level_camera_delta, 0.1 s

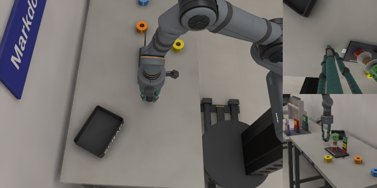R 51 1030 490, 1 100 0, -79 1 62, 34. Camera 1902, 1 90 44, 100 -2 0

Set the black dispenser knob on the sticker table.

R499523500500506501491
